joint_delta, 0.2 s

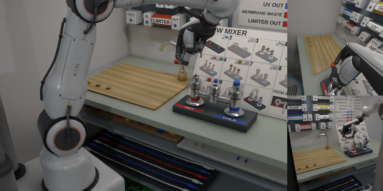R joints 16 13 89 10 100 -102, 562 22 173, -26 18 -95, 58 82 -1, 3, tips 25 48 155, 26 81 157, 9 63 92, -14 60 82, -31 58 74. Torso joints 387. Base. Camera -274 -738 587, 59 68 -43, 74 -67 -4

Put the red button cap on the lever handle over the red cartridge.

R536541446459553458498t500504499i500496498m500500500r500500500l500500500
